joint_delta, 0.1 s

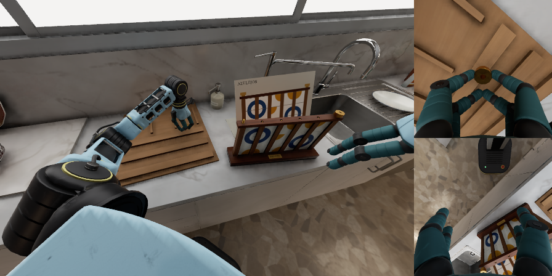R joints -37 136 67 111 -50 94 150, 381 -157 1253, 0 0 -100, 0 100 0, 112, tips 19 -66 131, 19 66 131, -19 66 131, -19 -66 131. L joints 33 51 -19 89 56 -107 94, 487 406 989, 0 0 -100, -13 -99 0, 24, tips 19 20 130, 19 -20 130, -19 -7 126, -19 6 126. Torso joints 784. Base. Head 32 49. Camera 120 42 1482, 56 34 -75, 52 -85 0

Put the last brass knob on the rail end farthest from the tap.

R501500500501501501500500i500500500m500500500 L489524511542534491523485t500489497i500518493m500503498r500497498 B500500500
